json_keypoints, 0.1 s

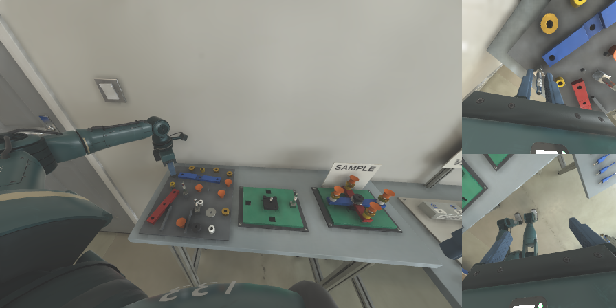R 331 -279 258, 0 0 -100, 0 -100 0, 110. L 443 470 46, 1 0 -100, -59 -80 -1, 23. Base. Camera 108 36 505, 72 33 -61, 42 -91 0
{"right": {"points": [330.9, -279.5, 377.9, 331.0, -214.5, 257.9, 330.8, -344.5, 257.9]}, "left": {"points": [441.8, 469.8, 165.5, 430.5, 452.4, 45.4, 455.9, 486.9, 45.6]}, "base": [0.0, 0.0, 0.000]}

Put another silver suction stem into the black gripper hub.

{"right": {"points": [330.8, -279.5, 377.9, 330.9, -214.5, 258.0, 330.7, -344.5, 257.9]}, "left": {"points": [441.5, 469.9, 165.7, 437.1, 461.7, 45.7, 449.0, 477.8, 45.8]}, "base": [-0.2, -0.1, 0.000]}
